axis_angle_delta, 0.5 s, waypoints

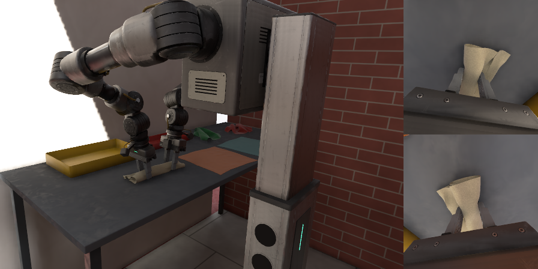R 420 -66 19, 0 18 -98, -100 0 0, 35. L 420 65 18, 0 -18 -98, 100 0 0, 33. Base. Camera -392 718 448, 62 -75 -25, -76 -64 4

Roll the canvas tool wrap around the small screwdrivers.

right position: 0.3 0.0 2.5; rotation: -0.21 -0.98 -0.04 1.6; gripper: 3.3
left position: 0.3 -0.1 2.6; rotation: 0.07 -0.99 0.15 1.8; gripper: 2.6
base: 0.0 0.0 0.0
